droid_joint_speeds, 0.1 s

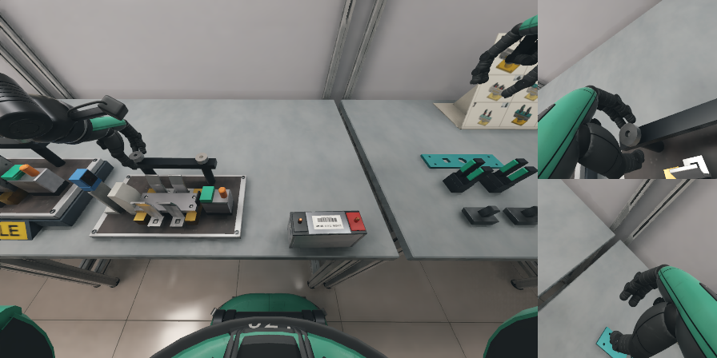R joints 147 84 -116 96 96 -76 2, 496 -439 274, -1 -1 -100, 98 18 -1, 42, tips 15 18 124, 24 76 126, 6 75 125, -10 40 66, -22 39 59. L joints 122 91 -113 131 61 -69 58, 448 327 120, 0 -1 -100, -98 -20 0, 36, tips 15 -21 124, 24 -72 126, 6 -73 125, -10 -40 66, -21 -39 60. Torso joints 239. Base. Head 0 45. Camera 136 0 434, 61 0 -79, 0 -100 0

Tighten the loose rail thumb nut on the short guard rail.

[0.12, -0.01, -0.10, 0.00, 0.02, -0.01, 0.00, 0.56, 0.000, 0.000, 0.000, 0.000, 0.000, 0.000, 0.000, 0.000, 0.000, 0.000, 0.000, 0.000, 0.000, 0.000, 0.000, 0.70, -0.86, -0.77, -0.14, 0.04, -1.19, 2.28, 0.62, 0.000, 0.000, 0.000, 0.000, 0.000, 0.000, 0.000, 0.000, 0.000, 0.000, 0.000, 0.000, 0.000, 0.000, 0.000, -0.008, 0.000, 0.000, 0.00, 0.00, 0.00]
